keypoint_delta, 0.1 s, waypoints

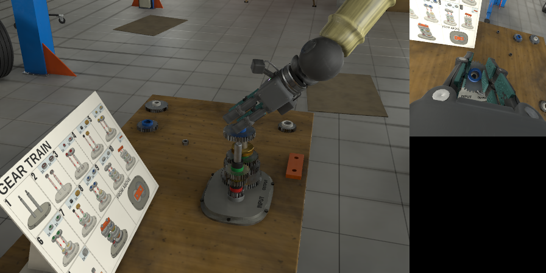R 80 449 909, -67 69 26, 37 1 93, 30. Base. Camera 688, 0 48 88, 100 -1 0

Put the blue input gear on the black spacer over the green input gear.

R499525501504501511495500489 B500500500
